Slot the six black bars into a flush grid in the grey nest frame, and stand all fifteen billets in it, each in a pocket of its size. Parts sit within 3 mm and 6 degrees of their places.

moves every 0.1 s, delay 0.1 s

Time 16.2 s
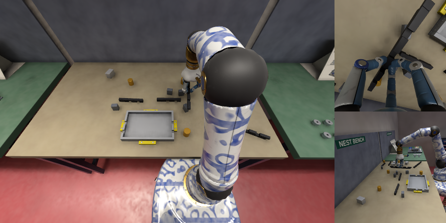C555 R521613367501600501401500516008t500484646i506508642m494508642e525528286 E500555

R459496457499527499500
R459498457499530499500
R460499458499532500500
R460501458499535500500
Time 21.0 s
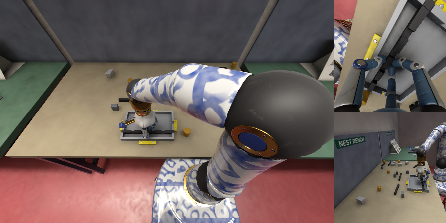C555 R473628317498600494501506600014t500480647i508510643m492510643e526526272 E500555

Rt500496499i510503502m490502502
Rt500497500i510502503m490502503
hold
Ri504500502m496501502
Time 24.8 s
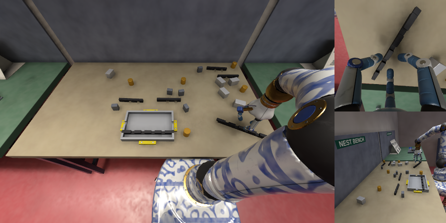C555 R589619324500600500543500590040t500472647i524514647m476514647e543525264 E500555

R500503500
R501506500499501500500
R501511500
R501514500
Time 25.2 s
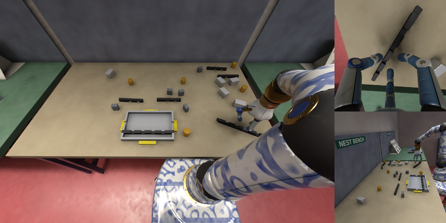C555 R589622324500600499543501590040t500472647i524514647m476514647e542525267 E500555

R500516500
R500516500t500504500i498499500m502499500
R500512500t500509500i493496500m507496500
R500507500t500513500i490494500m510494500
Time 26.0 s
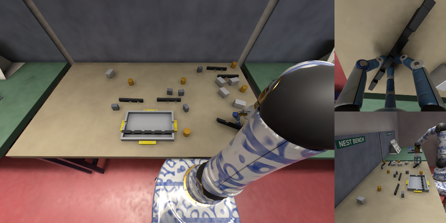C555 R590629324500600500544500590019t500483648i515510647m485510647e540526274 E500555

Rt500519489i480487486m520486486
Rt500520488i480486485m520486485
Rt500521488i484486488m517486487
Rt500522487i488486490m513486489
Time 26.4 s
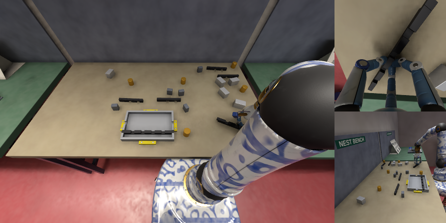C555 R589629324500600500544500590009t500484646i506509642m494509643e540526274 E500555

Ri488485490m513485489
Rt500521488m512485489
Ri489484490m512484489
hold
R500499500
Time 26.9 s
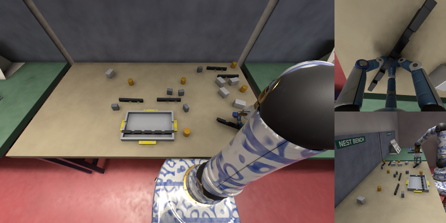C555 R589629324500600500544500590008t500484646i506508643m494508643e540526274 E500555

R500492500
R498484500i490483490m511483489
R490476501500499500500
R480471502500498500500
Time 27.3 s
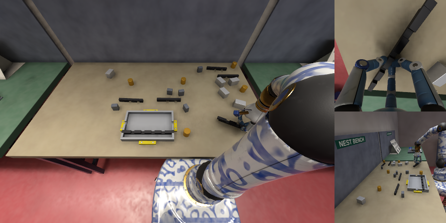C555 R589625324500600500543500590008t500484646i506508642m494508643e541525270 E500555

R464476502500496500500t500522487i491483491m510483490
R449484502499495500500e514505464
R442491503499494500500e510505476
R441494503499493501500t500523487i493483491m509484490e506504486
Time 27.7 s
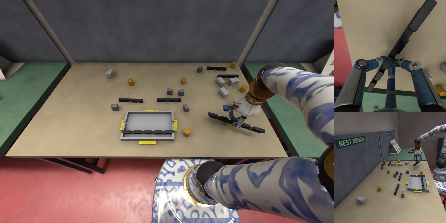C555 R569616325501600499537500593008t500483647i506507643m494507643e548527251 E500555

R440496503499493502500e503502494
R440497503499493502500e501500500
R440498503499493502500e499499506
R440499503499494502500t500524486i494483491m508483490e496498511
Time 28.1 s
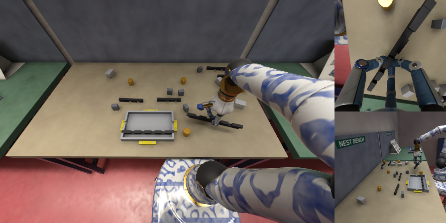C555 R543614326501600498527502596008t500483647i506507643m494507643e549527250 E500555

R440500503499494502500e493497515
R440501504499493501500e490496518
R440502504499493501500i495483492m507483491
R440503503499493502500
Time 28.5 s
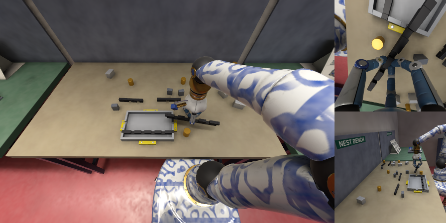C555 R518614327501600497518503598008t500483647i506507643m494507643e544526257 E500555

R439503503499493502500
R439504504499493502500i496482493m506483492
R440506504499494502500
R442508503499494502500
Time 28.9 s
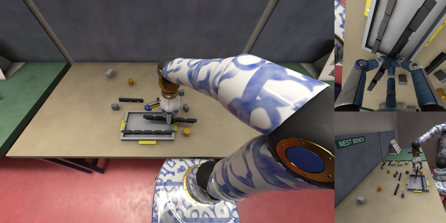C555 R493616329501600496508504600008t500483647i506507643m493507643e534525267 E500555

R452509503499495502500
R462509502499496501500t500524485i496482492m505482492
R473509502500497501500t500522488i485488487m516488487
R481509501
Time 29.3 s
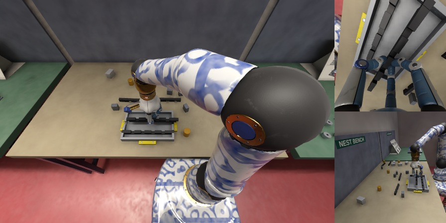C555 R476620330501600495502505600008t500483647i506507643m493507643e525526275 E500555

R490507501
R496504500
R499502500
hold
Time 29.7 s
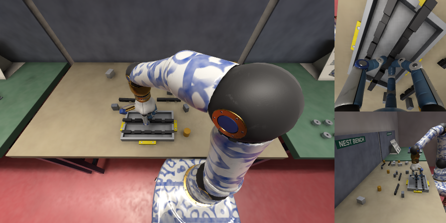C555 R473622330500600495502505600008t500484646i505508642m494508643e522527277 E500555

hold
hold
Ri486486488m515486487
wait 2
R502500499499499500500
hold
R502499499499499500500
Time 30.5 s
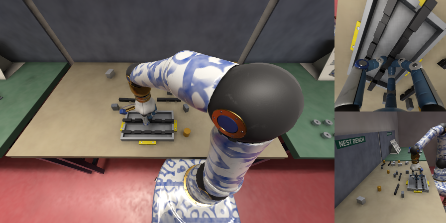C555 R474622329500600494501506600008t500484646i505508642m494508643e523527277 E500555

R501500499
R500501500
R500502500
R500502500i487485488
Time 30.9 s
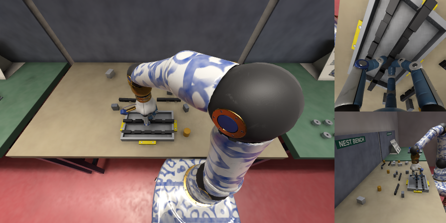C555 R474622329500600494500506600008t500484646i505508642m494508643e523527277 E500555

R500502500
R499501500
R498500500
R499501500
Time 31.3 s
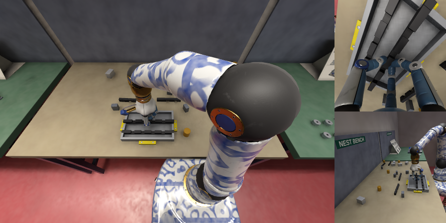C555 R474623329500600494500506600008t500484646i505508642m494508643e522527277 E500555

R500502500
R500503500
R501504499m514485487
R501505499
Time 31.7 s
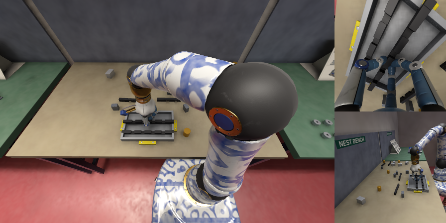C555 R473624329500600494500506600008t500484646i505508642m494508643e522527278 E500555

R501505500
R500504501
hold
R500504500
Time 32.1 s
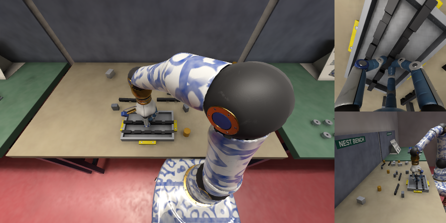C555 R474626329500600493500507600008t500484646i505508642m494507643e521527278 E500555

Ri488485489
hold
hold
R499502500502500500500
R499500500503500500500
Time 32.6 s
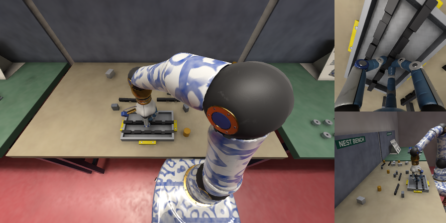C555 R474626329500600494500506600008t500484646i505508642m494508643e521527278 E500555

R499501500503500500500
R500501501
R500501502t500522488i486487488m515487488
hold
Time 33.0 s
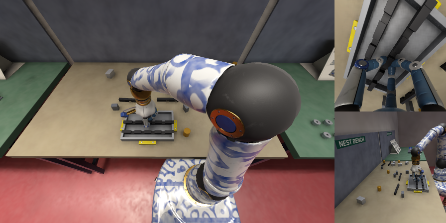C555 R473626329500600497500503600008t500484646i505508642m494508643e522527277 E500555

R500500502
R500500501
R500501500
R500502499
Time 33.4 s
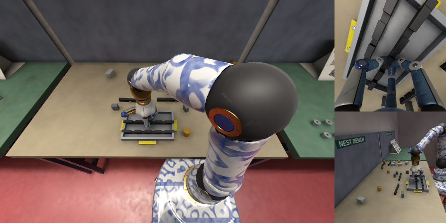C555 R473626330500600497501503600008t500484646i505508642m494508643e522527277 E500555

hold
hold
R501500499
hold
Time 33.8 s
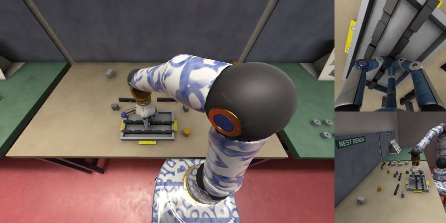C555 R473627330500600497500503600008t500484646i505508642m494508643e522527277 E500555

hold
hold
R500500500498500499500
R500500500497500498500
hold
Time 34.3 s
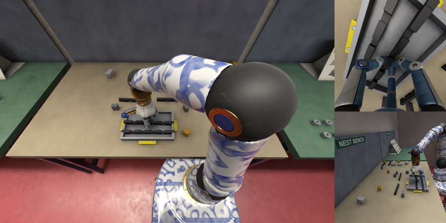C555 R473627329501600495501505600008t500484646i505508642m494508643e521527278 E500555

R500500499500499499500
hold
R500500498500499500500
hold
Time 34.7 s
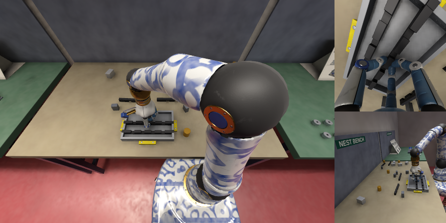C555 R474627329502600494500506600008t500484646i505508642m494508643e521527278 E500555

hold
R500500501
R500500502500501500500
R500500502500502500500
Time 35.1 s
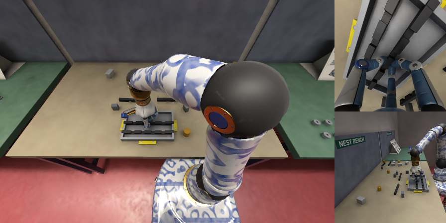C555 R473627329502600494500506600008t500484646i505508642m494508643e520527279 E500555

R501499502
hold
hold
R500500500500500499500
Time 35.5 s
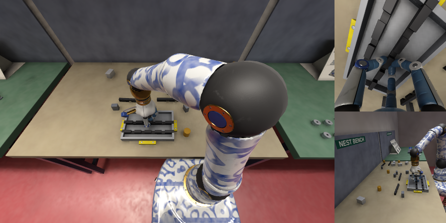C555 R474627330502600494501506600008t500484646i505508642m494508643e520527279 E500555

R500500499500499499500
hold
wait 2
R500501500
R500502500t500517491i489490491m511490491
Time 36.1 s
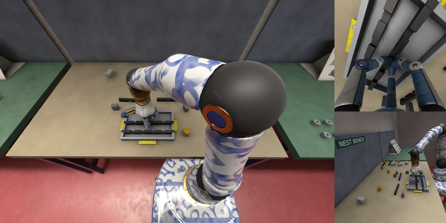C555 R474627330503600494500506600008t500484646i505508642m494508643e520527279 E500555

R500502500t500506497i496496497m504496497
Rt500499500i501500500m499500500
R500500500t500499500i501500500m499500500
Rt500498500i502501500m499501500
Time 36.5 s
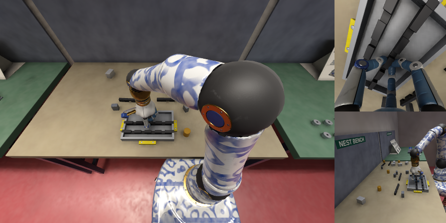C555 R474628330503600494500506600011t500482647i506509643m493509643e520527279 E500555

Rt500498500i502501500m498501500
Rt500495500i506502501m494503501
Ri510502503m489503502
Ri510502503m490502503
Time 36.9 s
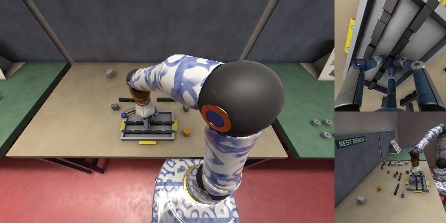C555 R474628330503600494500506600021t500478647i512511644m488511644e520527279 E500555

hold
Ri504500502
Ri503500501m498500501
hold
R500499500t500498500i503501500m497501500
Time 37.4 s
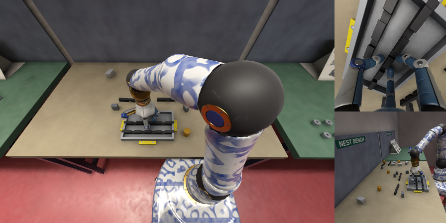C555 R474628330503600494500506600030t500476647i519512647m481512647e520527279 E500555

R500493500t500496500i505502500m495502500
R499486501500498500500t500496500i504502500
R494481506500489500500
R489481511500477500500
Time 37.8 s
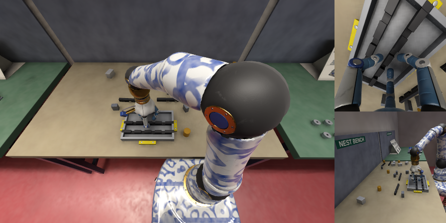C555 R473624330503600494497506600038t500473647i523513647m477514647e521527278 E500555

R485485514500468500500
R483489515500463500500
R482491517500460501500
R482494517500460501500
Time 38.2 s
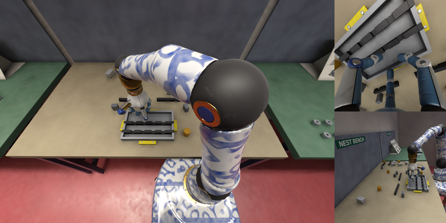C555 R466617337505600497445505583040t500472647i524514647m476514647e516529283 E500555

R484495516500460501500
R483496516500460501500
R483496516500460502500e488507511
R483497516500460501500
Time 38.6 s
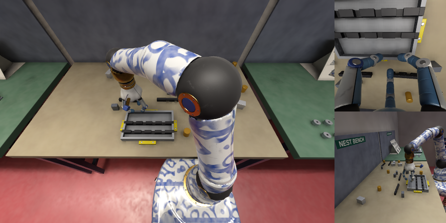C555 R459615344504600499408504539040t500472647i524514647m476514647e511532288 E500555

R483498516500460501500
R483499517500461502500
R483499517500460502500
R483499516500460501500
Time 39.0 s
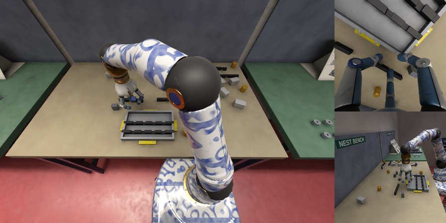C555 R451615351502600501402503481040t500472647i524514647m476514647e507536295 E500555

R483500516499461501500
R483501517499460501500
R483502517499460501500
R483502516500460501500
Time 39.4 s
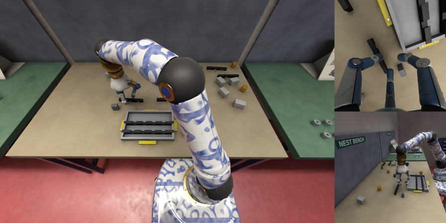C555 R445615357501600501424501435040t500472647i524514647m476514647e504540301 E500555

R483503516500461501500
R484504516499462501500
R486504513499468501500
R489505511500475500500
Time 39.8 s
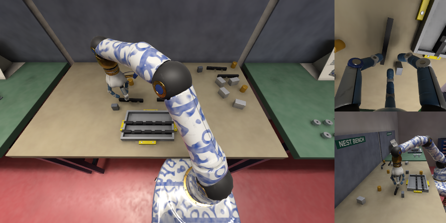C555 R437616364500600499475499403040t500472647i524514647m476514647e499549312 E500555

R492505508500483500500
R493506506500489501500
R496505504500494501500
R498504502
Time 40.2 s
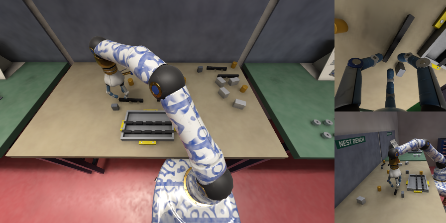C555 R435619367500600499493499400040t500472647i524514647m476514647e497553315 E500555

hold
hold
hold
hold
R499502498501500500500
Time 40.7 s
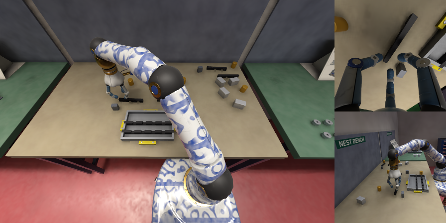C555 R434619367500600499494499400040t500472647i524514647m476514647e497554315 E500555

R498506497
R499510497
R499514498
R500516499
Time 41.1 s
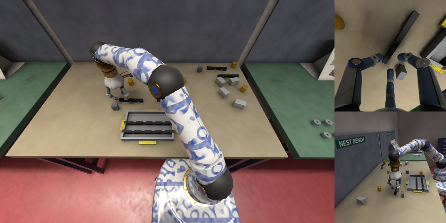C555 R434624366500600500494500400040t500472647i524514647m476514647e496554315 E500555

R500515500t500503500i497499500m503498500
R501511500t500509500i493496500m507496500
R500507500t500513500i490494500m511494500
R500504499t500511500i490494500m510494500
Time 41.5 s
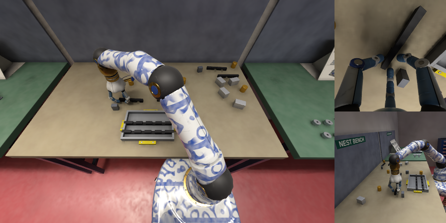C555 R434629366500600500494500400027t500480647i519511647m481511647e496554316 E500555

Rt500506498i492495497m508495497
R500500500t500512493i485491491m515490491
Rt500520488i478486484m522486483
Rt500521488i481487486m519486485
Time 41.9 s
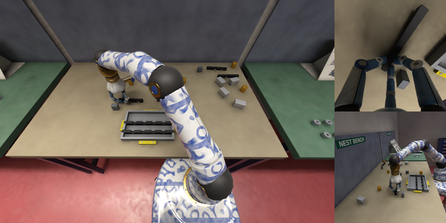C555 R433629366500600500494500400009t500483646i507508643m493508643e496554316 E500555

Rt500523488i487486490m513486490
Rt500523487i489485490m511485491
Rt500522488m510485491
Rt500521488i490484490m510484490
